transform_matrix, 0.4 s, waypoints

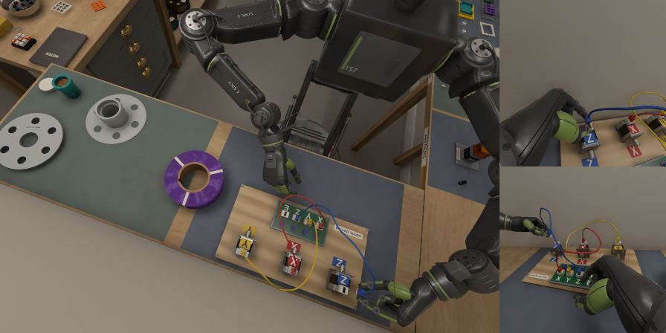R 482 -91 88, 6 72 -69, 100 -4 5, 14, tips 14 26 124, 15 67 125, 6 44 74, -10 40 66, -21 39 60. L 691 129 120, 5 -73 -68, -100 -7 1, 2, tips 15 -35 124, 19 -59 127, 7 -45 63, -10 -43 56, -22 -42 51. Base. Camera 702 -200 717, -35 -5 -94, -33 94 7
right matrix: -0.006 0.998 0.061 0.482 0.694 -0.040 0.719 -0.091 0.720 0.047 -0.693 0.088; gripper: 0.014; thumb: 0.014 0.026 0.124; index: 0.015 0.067 0.125; middle: 0.006 0.044 0.074; ring: -0.010 0.040 0.066; little: -0.021 0.039 0.060
left matrix: 0.052 -0.998 0.047 0.691 -0.679 -0.070 -0.730 0.129 0.732 0.006 -0.681 0.120; gripper: 0.002; thumb: 0.015 -0.035 0.124; index: 0.019 -0.059 0.127; middle: 0.007 -0.045 0.063; ring: -0.010 -0.043 0.056; little: -0.022 -0.042 0.051
base: 0.000 0.000 0.000

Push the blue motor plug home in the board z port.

right matrix: -0.006 0.998 0.058 0.462 0.696 -0.038 0.718 -0.083 0.718 0.045 -0.694 0.093; thumb: 0.014 0.026 0.125; index: 0.015 0.066 0.125; ring: -0.010 0.040 0.067; little: -0.022 0.039 0.059
left matrix: 0.054 -0.997 0.054 0.698 -0.679 -0.076 -0.730 0.131 0.732 0.003 -0.681 0.098; gripper: 0.000; thumb: 0.017 -0.045 0.121; index: 0.018 -0.048 0.123; little: -0.021 -0.041 0.051
base: -0.001 0.000 0.000
